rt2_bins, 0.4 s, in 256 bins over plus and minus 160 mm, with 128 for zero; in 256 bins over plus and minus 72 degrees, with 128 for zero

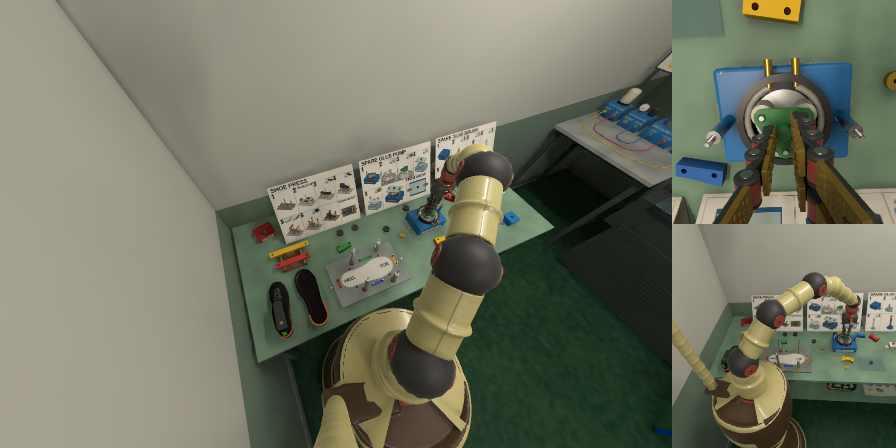R 635 -415 126, 0 -1 -100, -21 98 -1, 14. Base. Camera 49 173 1014, 54 -10 -84, -18 -98 0

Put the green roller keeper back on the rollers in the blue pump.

0 128 128 128 128 128 128 178 128 128 128
